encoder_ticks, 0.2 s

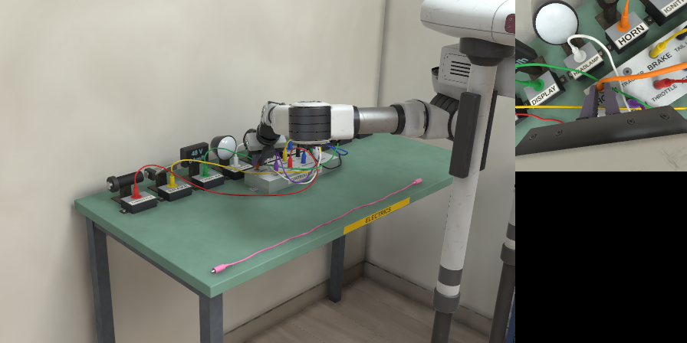R joints -69 93 103 107 -76 -43 -22, 816 91 71, 53 -21 -82, -38 -93 0, 12. Torso joints 665. Base. Camera -478 1283 732, 68 -63 -37, -67 -74 1
1258,3110,3220,3269,1179,1555,1795,12,665,0,0,2048

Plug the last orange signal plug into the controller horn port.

1263,3096,3232,3260,1194,1560,1793,0,664,0,0,2048
